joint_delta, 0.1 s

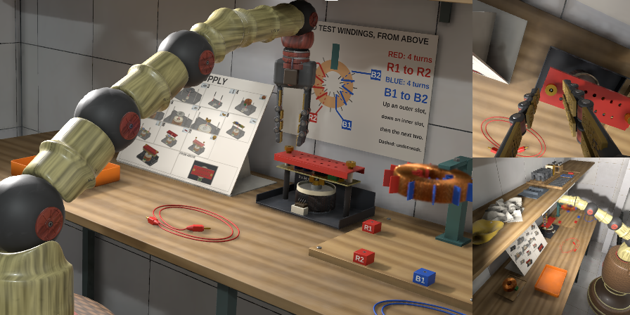R joints -4 55 1 31 0 94 161, 835 53 168, 0 0 -100, 38 -92 0, 40. Torso joints 31. Base. Camera -682 -997 585, 76 60 -25, 63 -77 6

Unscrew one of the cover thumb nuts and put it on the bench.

R499487517523500475496470 B500500500
